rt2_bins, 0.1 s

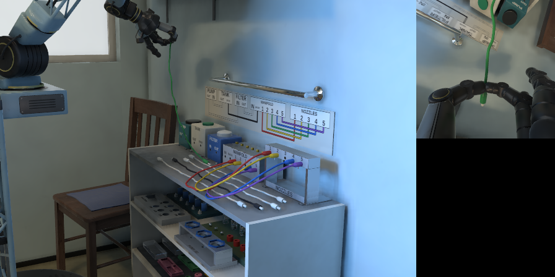R 686 119 463, 84 -1 -54, -18 94 -30, 0, tips 0 -11 158, 30 93 177, 0 7 160, -30 93 177. Camera -270 -1702 491, 52 83 -21, 85 -53 0

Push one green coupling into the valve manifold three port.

0 128 127 131 132 127 125 255 128 128 128 128 129 128 128 128 128 128 128 128
